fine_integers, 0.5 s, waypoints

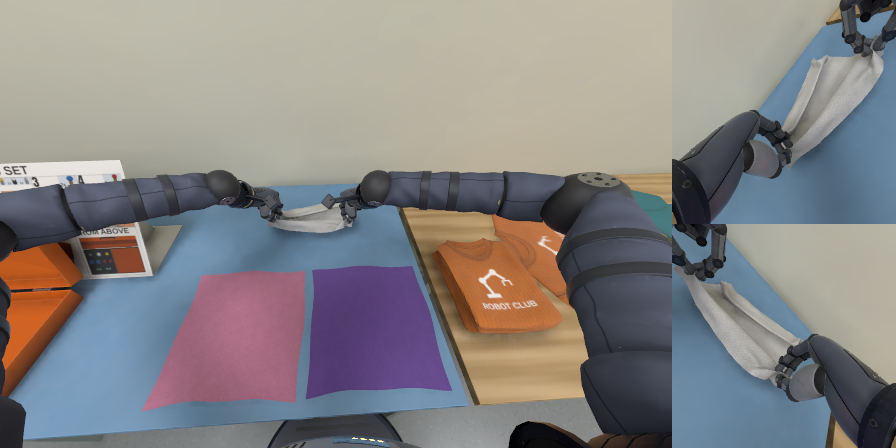R 607 -67 63, 4 0 -100, 96 26 4, 0, tips 16 44 122, 23 58 125, 6 56 124, -10 43 56, -22 42 51. L 621 160 62, 4 -1 -100, -92 38 -4, 0, tips 16 -45 121, 23 -58 124, 6 -57 123, -10 -43 56, -22 -42 51. Base. Head -3 46. Camera 131 -4 536, 70 -4 -72, -5 -100 0
60694,-6707,6258,18918,24746,380,0,1573,4361,12194,2305,5817,12468,550,5620,12384,-998,4285,5561,-2205,4221,5081,62105,15994,6221,-17264,25894,-445,0,1598,-4519,12066,2325,-5836,12370,553,-5671,12307,-982,-4283,5563,-2193,-4209,5075,0,0,0,-510,7999

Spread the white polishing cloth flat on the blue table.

63423,-6419,12255,18021,24451,1185,0,1598,4998,11979,2220,5273,12280,541,5318,12250,-1072,4271,5596,-2140,4140,5144,64365,16407,12161,-17389,24869,-1116,0,1636,-4810,11957,2234,-5597,12287,549,-5626,12251,-985,-4265,5595,-2157,-4211,5072,-11,-1,1,-506,8002
